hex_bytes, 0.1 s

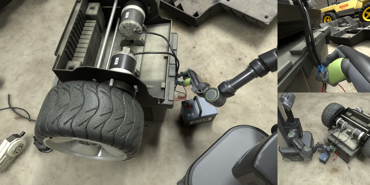R 95 887 538, -79 57 22, 21 -8 97, 8, tips 15 32 114, 21 62 112, 7 51 61, -12 48 55, -26 45 51. Camera 1119, -9 88 47, 99 10 0

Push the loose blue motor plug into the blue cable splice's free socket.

80F80280B800800800FFF800800800800800800800800800800800800800800800
